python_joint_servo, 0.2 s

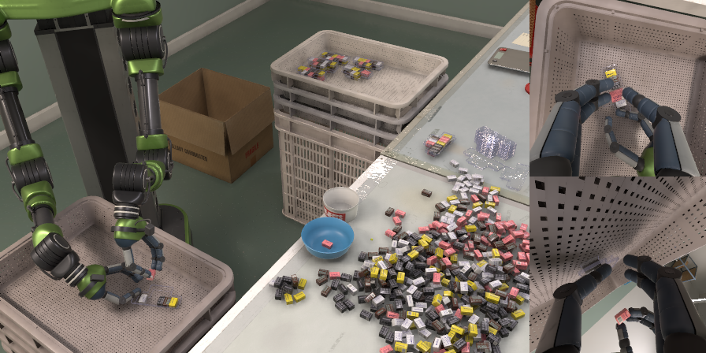R joints -17 37 59 32 -60 -134, 671 139 725, -21 84 -50, -88 5 47, 16, tips 0 -17 145, 12 16 147, -12 16 147. L joints -5 29 99 9 -80 136, 711 197 817, 31 29 -90, 74 -67 4, 13, tips 0 15 145, 12 -14 146, -12 -16 146. Torso joints 408. Camera 1771 403 1880, -79 7 -61, 14 99 -6
right.servo_j([-0.298, 0.643, 1.033, 0.562, -1.054, -2.331])
right.gripper.move(0.016)
right.move_thumb(0.000, -0.017, 0.145)
right.move_index(0.012, 0.016, 0.147)
right.move_middle(-0.012, 0.016, 0.147)
left.servo_j([-0.082, 0.500, 1.725, 0.153, -1.393, 2.371])
left.gripper.move(0.013)
left.move_thumb(0.000, 0.015, 0.145)
left.move_index(0.012, -0.014, 0.146)
left.move_middle(-0.012, -0.016, 0.146)
torso.move(0.408)

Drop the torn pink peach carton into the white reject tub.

right.servo_j([-0.298, 0.643, 1.029, 0.560, -1.055, -2.330])
right.gripper.move(0.018)
right.move_thumb(0.000, -0.020, 0.146)
right.move_index(0.012, 0.016, 0.146)
right.move_middle(-0.012, 0.016, 0.146)
left.servo_j([0.020, 0.535, 1.705, 0.151, -1.408, 2.376])
left.gripper.move(0.000)
left.move_thumb(0.000, 0.012, 0.144)
left.move_middle(-0.012, -0.014, 0.146)
